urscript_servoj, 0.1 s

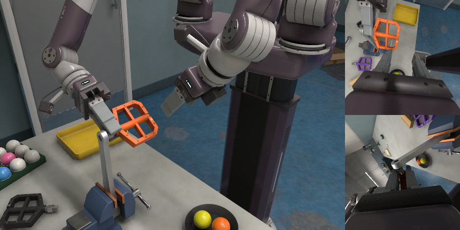R joints -2 58 20 70 -107 -64 -42, 529 19 254, -2 86 -50, -20 -50 -84, 22. L joints 10 24 25 106 56 50 34, 413 103 314, 0 -64 -77, -100 0 0, 55. Torso joints 849. Base. Camera 816 496 614, -60 -62 -51, -72 69 1
servoj([-0.0346, 1.0067, 0.3424, 1.2275, -1.8664, -1.1247, -0.7261]) # right
rq_move(195) # right
servoj([0.1665, 0.4172, 0.4380, 1.8424, 0.9822, 0.8675, 0.5886]) # left
rq_move(105) # left
set_torso([0.849])
set_base([0.000, 0.000, 0.0000])

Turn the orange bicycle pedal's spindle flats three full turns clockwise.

servoj([0.0273, 1.2286, 0.3469, 1.0725, -1.6692, -1.4529, -0.8233]) # right
rq_move(255) # right
servoj([0.1674, 0.4174, 0.4391, 1.8429, 0.9826, 0.8671, 0.5861]) # left
set_base([0.000, 0.000, 0.0004])
